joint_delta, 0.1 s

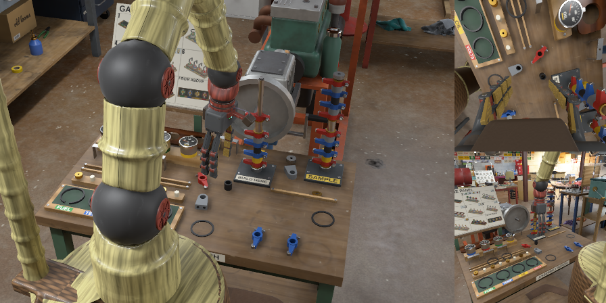R joints -5 16 33 98 6 32 -85, 551 61 908, 1 5 -100, 100 -9 0, 88. Torso joints 251. Camera -550 -412 1806, 75 31 -59, 39 -92 2

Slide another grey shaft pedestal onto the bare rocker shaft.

R467502527519460458391500
